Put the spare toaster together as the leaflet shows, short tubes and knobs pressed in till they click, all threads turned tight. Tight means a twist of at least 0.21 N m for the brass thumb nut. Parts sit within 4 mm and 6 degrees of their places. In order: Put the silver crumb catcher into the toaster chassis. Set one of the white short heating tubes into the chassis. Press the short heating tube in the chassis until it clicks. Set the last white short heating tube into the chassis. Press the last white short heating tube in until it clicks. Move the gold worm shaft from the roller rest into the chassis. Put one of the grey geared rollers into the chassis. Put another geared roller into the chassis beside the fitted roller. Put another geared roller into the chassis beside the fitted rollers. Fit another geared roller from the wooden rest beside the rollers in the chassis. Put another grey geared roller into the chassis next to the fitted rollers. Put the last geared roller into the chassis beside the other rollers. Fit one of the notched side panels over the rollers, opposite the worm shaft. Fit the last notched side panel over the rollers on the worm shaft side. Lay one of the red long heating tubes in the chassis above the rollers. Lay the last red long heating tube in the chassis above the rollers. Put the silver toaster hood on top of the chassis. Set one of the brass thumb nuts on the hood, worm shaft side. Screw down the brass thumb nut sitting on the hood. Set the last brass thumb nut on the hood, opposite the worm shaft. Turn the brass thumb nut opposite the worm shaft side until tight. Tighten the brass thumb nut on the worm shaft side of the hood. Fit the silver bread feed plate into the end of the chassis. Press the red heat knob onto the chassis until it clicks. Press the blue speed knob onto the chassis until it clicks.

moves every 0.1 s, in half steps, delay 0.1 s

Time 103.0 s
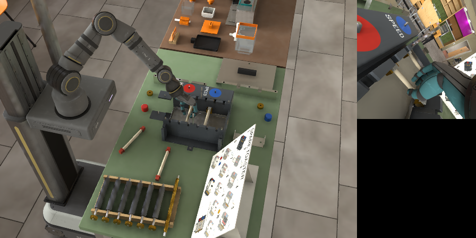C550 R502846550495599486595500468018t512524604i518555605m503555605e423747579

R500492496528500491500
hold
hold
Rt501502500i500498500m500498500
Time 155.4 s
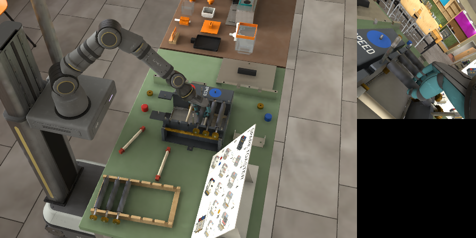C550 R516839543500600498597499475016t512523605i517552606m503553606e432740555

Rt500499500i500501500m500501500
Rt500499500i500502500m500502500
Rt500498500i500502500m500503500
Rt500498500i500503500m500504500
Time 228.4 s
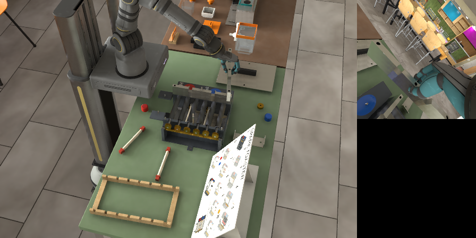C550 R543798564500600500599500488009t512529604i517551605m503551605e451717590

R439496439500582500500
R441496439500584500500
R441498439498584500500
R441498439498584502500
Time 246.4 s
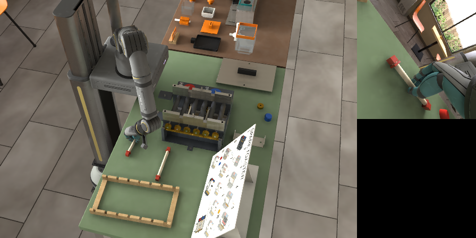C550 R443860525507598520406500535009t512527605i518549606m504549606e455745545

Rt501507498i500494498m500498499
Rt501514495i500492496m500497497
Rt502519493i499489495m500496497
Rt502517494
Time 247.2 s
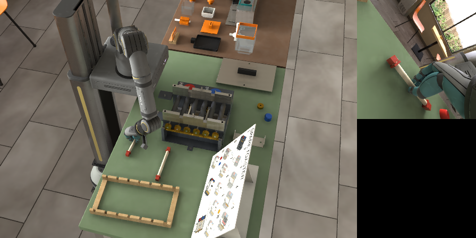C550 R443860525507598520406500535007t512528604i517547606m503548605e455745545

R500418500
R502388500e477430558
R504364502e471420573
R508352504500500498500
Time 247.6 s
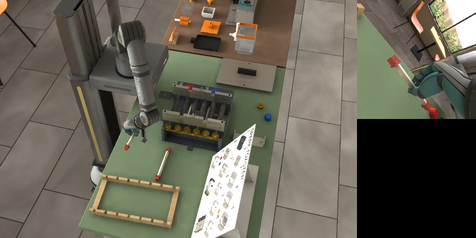C550 R443847525507598519406500535007t512528604i517547606m503548605e453737551

R526360512500498496500
R550378523498498492500
R581410537496496488500
R607440550494494482500
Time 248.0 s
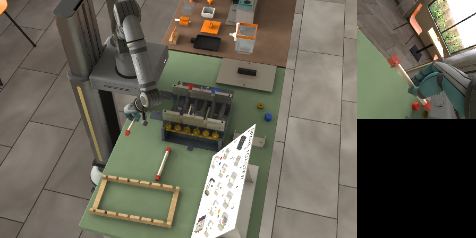C550 R448825527510598518406504534007t512528604i517547606m503548605e449725565

R629468560494492478500
R639486565492492476500
R645496567492492474500
R645500567492494474500
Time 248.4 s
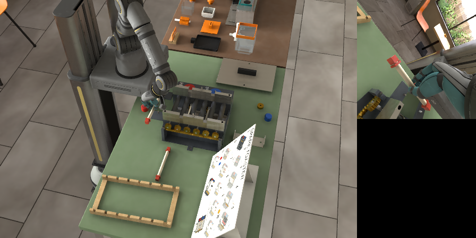C550 R472819538523596514406518529007t512528604i517547606m503548605e451720576

R639500565494494474500
R625502558496494478500
R601502546496496482500
R573502533498496486500
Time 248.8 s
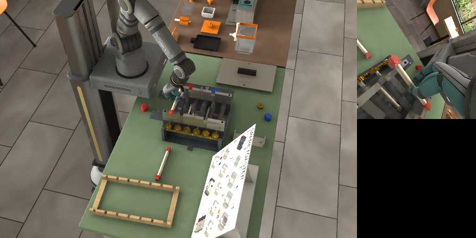C550 R491819547533594512408529526007t512528604i517547606m503548605e453720579

R544500519
hold
hold
hold
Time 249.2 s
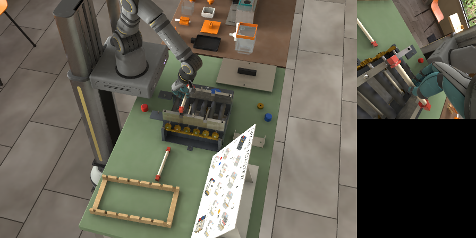C550 R499819550537592512409534524007t512528604i517547606m503548605e455720579

hold
R500500498
R500504498
R500510498502502498500
R500514498
R500514498504502498500
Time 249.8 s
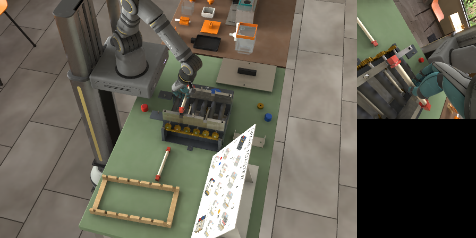C550 R499820550538592512409534525007t512528604i517547606m503548605e456721578

R500514498
R500514498
R500512500
R498510500500500504500e500504488
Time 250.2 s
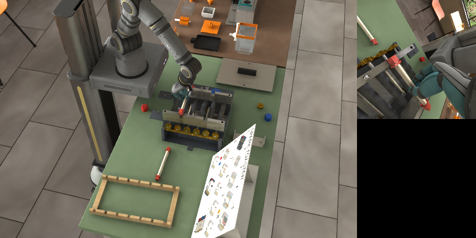C550 R499823550539591513410534526007t512528604i517547606m503548605e456721577

R500508500502500510500
R502506498504500516500
R506506498506500520500
R506506498506500524500
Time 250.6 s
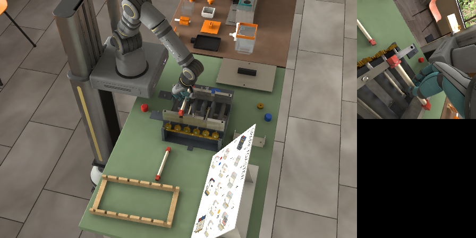C550 R498824550533593514408529526007t512528604i517547606m503548605e457722574

R506506498506500526500
R508506496508500526500
R506506498506500520500
hold
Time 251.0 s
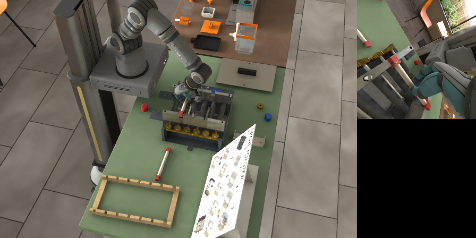C550 R499825550520596518405514527007t512528604i517547606m503548605e463726570

hold
hold
hold
R502500498500500502500
R502504498504502510500
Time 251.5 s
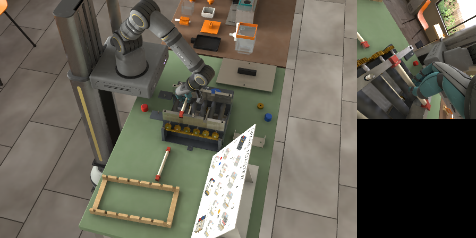C550 R499826550516597519404511527007t512528604i517547606m503548605e465728568

R504508498506502518500
R504510498508502520500t501516495
hold
hold
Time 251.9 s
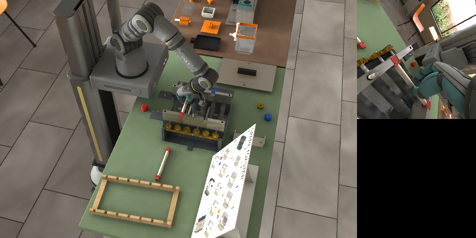C550 R499827550508597522404502528007t512529604i517547606m503548605e468731566

hold
hold
Rt501512496i500492497m500497499
Rt500504499i500497499m500499500
Rt500499500i500501500m500501500
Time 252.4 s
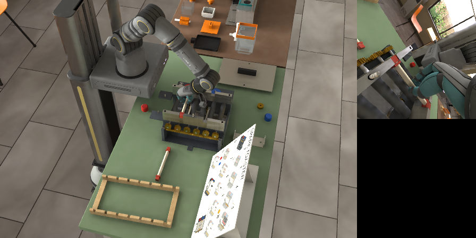C550 R499827550507597522404500528007t512528605i517547606m503548605e469732565

Rt500499500i500501500m500501500
Rt500498500i500502500m500502500
Rt500498500i500502500m500502500
Rt500495500i500506500m500505500
Rt501497500
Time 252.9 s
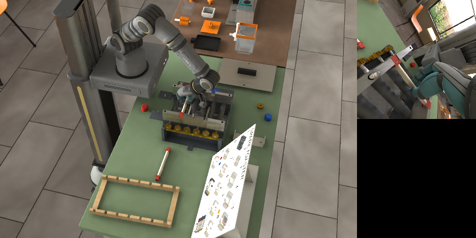C550 R499827550507597522404500528012t511526605i517550606m503551606e469732565

hold
Rt501500500
R500496500
R500480498
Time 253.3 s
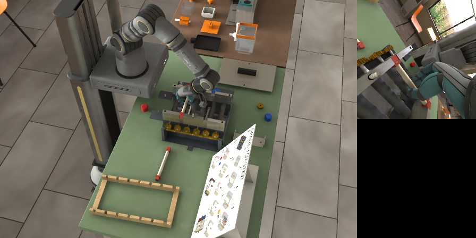C550 R499827550507597522404500528019t512523605i517555606m503555606e469732565

R498462492t500499500i500501500m500502500
R490450474496500502500i500502500
R477452450494500502500
R464466415490500504500t500499500
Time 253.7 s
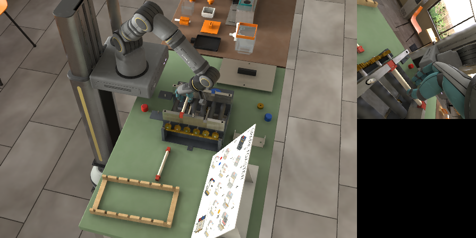C550 R499821547506598521404500528021t512522605i517557606m503556606e468731566

R450482385486500504500e484508474
R440492365484500506500e487518462
R435498355482500506500
R433500353482500506500
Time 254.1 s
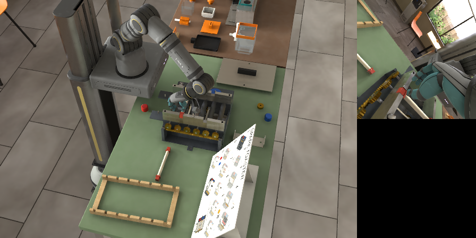C550 R490818529504599514404500528022t512522605i518557606m503557606e465731564

R435506353482500506500
R440526365482500506500
R448550381484500506500
R462588413488498504500e507566444
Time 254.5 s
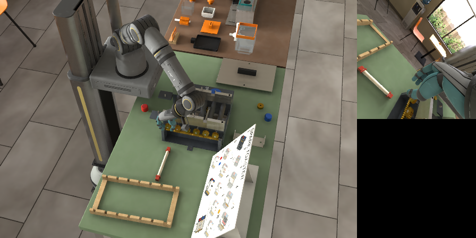C550 R480820505501600505404500529023t512522605i518557606m503557606e464737556

R475618442492498502500
R487636468
R494638486
R498614496
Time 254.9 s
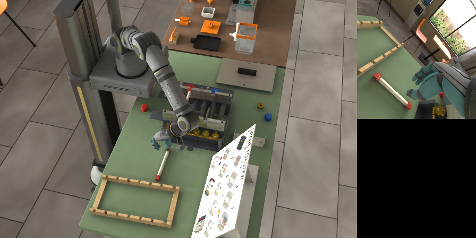C550 R475839496500600501404499528023t512522605i518557606m503557606e466748547

R500586500498500500500
R502550502
hold
hold
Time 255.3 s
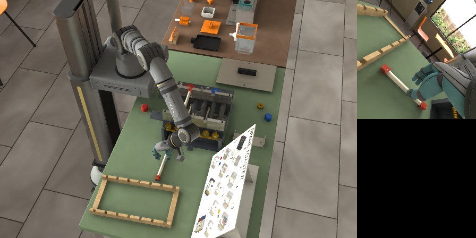C550 R475852495500600500404499528023t512522605i518557606m503557606e469758544

hold
R500500500
hold
R500508500
R498522498
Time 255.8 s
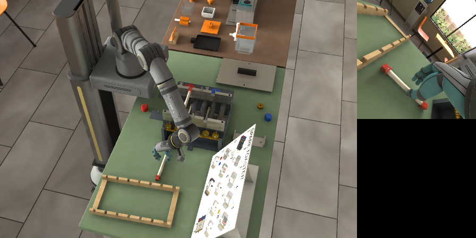C550 R475853495500600500404500528023t512522605i518557606m503557606e469758544

R498534498
R500540498
R500534500
hold
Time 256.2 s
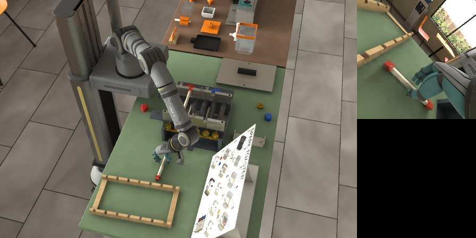C550 R475859495500600500404499528023t512522605i518557606m503557606e470763542

hold
hold
Rt500506500i500493500m500494500
hold
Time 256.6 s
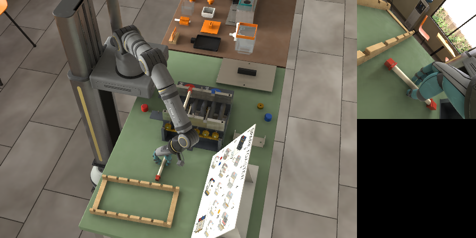C550 R475860495500600500404500528022t512522605i518557606m503557606e470763542

Rt500506500i500492500m500494500
Rt500506499i500492499m500494499
Rt500505499i500492499m500494499
Rt500501499i500497499m500498499
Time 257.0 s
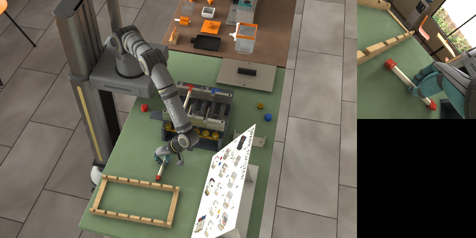C550 R475860495500600500404500528009t512528605i518549606m503549606e470763542

Rt501507498i500495498m501499499
Rt502514496i499492497m501498499
Rt502518494i499490496m501496498
Rt502516494m500495498
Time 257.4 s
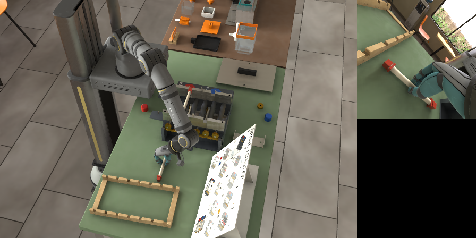C550 R475860495500600500404500528007t512529604i517548606m504549605e470763542

Ri500489496m500494498
hold
hold
R500478500e488482502
R500450500
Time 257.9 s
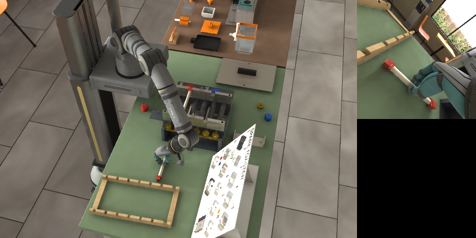C550 R475860495500600500404500528007t513529604i519547606m504548606e470763542

R500408500
R502376500
R502352500500498498500
R504344504500494498500
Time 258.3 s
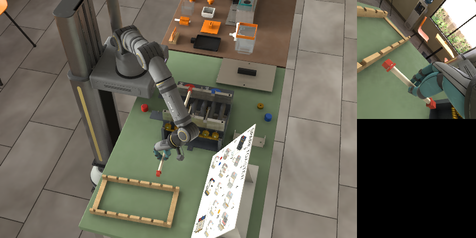C550 R475845495500600500404500528007t513529604i519547606m504549606e467751546

R512354514500478498500e475410552
R524374524500458496500e475412562
R537404537500432494500e473414572
R547430547500414492500
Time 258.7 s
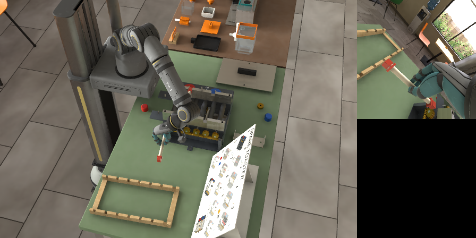C550 R477824497502600500402502518007t513529604i519547606m504549606e464740553

R551456553502402490500
R553474555504398490500
R555488553506396490500
R557494553506396490500t503515495m500494497
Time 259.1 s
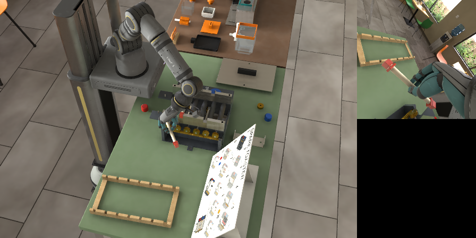C550 R485815505507600502406507467007t513529604i519547606m504549606e460728565

R557498553508396490500
R557500553508396492500
R557500553510396494500
R559500553510396494500
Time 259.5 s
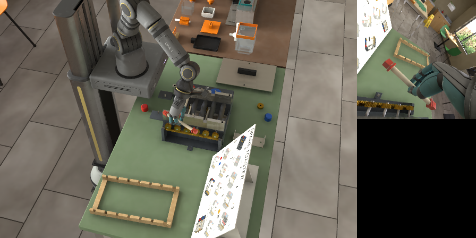C550 R495814515507599512447514416007t513528604i519547606m503548605e454721577

R559498553512396496500
R559498553512396498500
R559498553512396500500
R559500553512396502500
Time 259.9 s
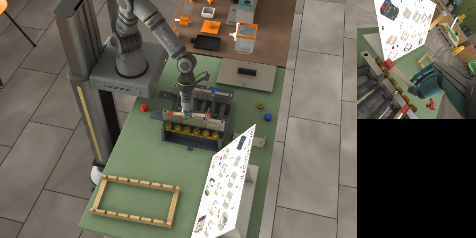C550 R504814523500598520496520402007t513528604i519547606m503548605e452719581

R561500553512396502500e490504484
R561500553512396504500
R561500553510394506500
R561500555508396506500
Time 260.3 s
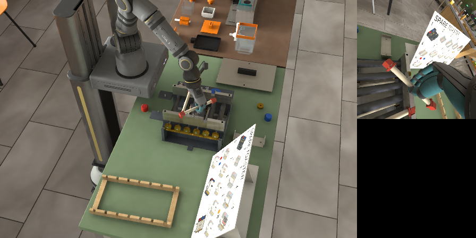C550 R513814532486596523550527417007t513528604i519547606m503548605e451719579

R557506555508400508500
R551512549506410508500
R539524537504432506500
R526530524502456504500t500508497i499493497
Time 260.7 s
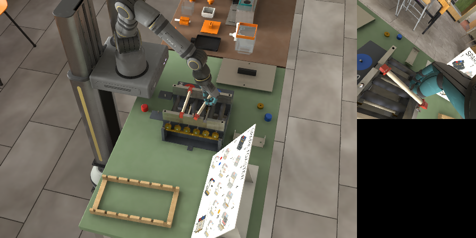C550 R523816541469594513587534463000t514536602i518543604m504543603e453723570

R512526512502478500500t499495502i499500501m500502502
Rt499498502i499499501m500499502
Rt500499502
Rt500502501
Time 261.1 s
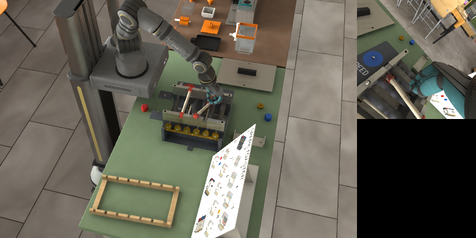C550 R525819543467594509591534475000t512533604i518543606m504544605e454725567

Rt500504500
R500486500t500501500i500501500m500501500
R500466500498500500500t500494500i500507500m500508500
R494450500486504498500t500488500i500512500m500513500
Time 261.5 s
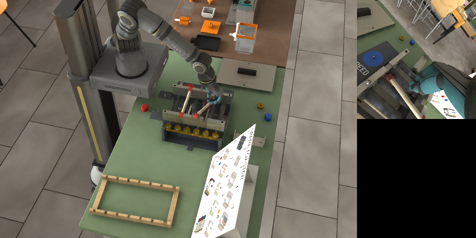C550 R525818543467594509591534476000t512534605i518544606m504543605e453724568

R484444498472510493500t501488499i500512499m500513500
R472460497452516491500
R464482497438522491500t500496500i500504500
R466514497438522493500
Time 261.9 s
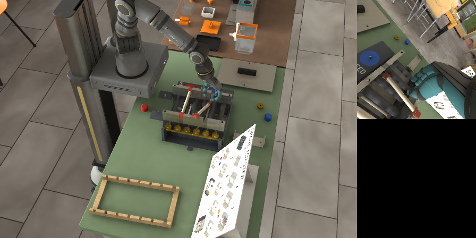C550 R523811543470595498590528467020t513523604i518555605m504556605e451720578

R474542500448516493500
R486560500466510493500
R494562500482504496500
R500548500
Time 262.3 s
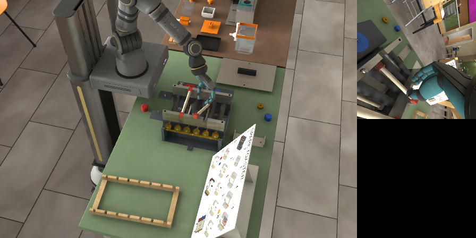C550 R517816542471592472586513451023t512521605i518557606m504557605e452718587

hold
R502512500498500500500
R502502500
hold
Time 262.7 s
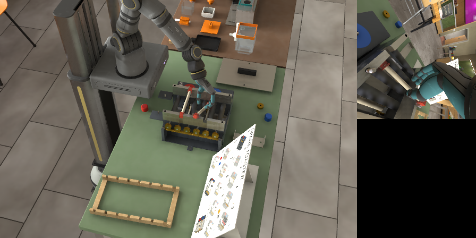C550 R517822542472591469586510451023t512521605i518557606m504557605e455719583

hold
R500514498
R500530498
R500542498
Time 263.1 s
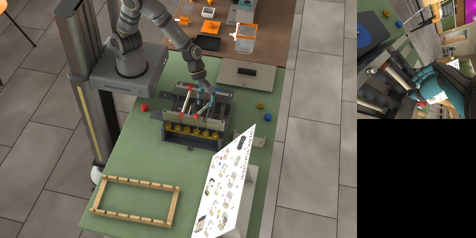C550 R517823542471591469586510451023t512521605i518557606m504557605e455719583

R500542498
R500528498
R502516500500500498500
hold
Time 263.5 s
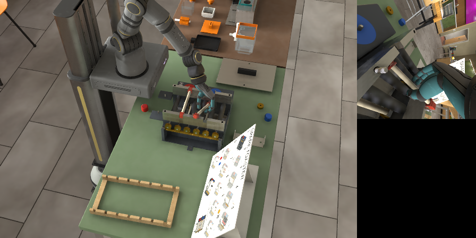C550 R517829542472591469586510451023t512521605i518557606m504557605e459722578

Rt500504500i500496500m500497500
Rt500506500i500494500m500495500
Rt500506500i500494500
Rt500505500i500494500m500495500
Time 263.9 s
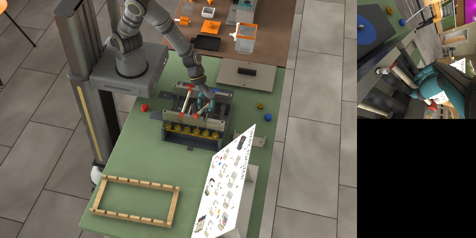C550 R517830542472591469586510451014t513526605i518552606m504553605e459722578

R500498498t500505500i500494500m500495500
Rt500505500m500495500
Rt500500499i500499499m500495500
Rt500505498i500495498m500499499
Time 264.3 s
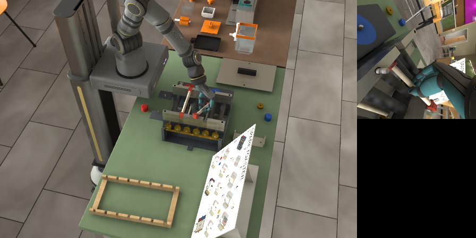C550 R518830542472591469586510451009t513528605i518549606m504550606e459722578

Rt501512496i499491497m500498498
Rt502517494i499488496m500497497
R500500500t502517494m500496498
hold
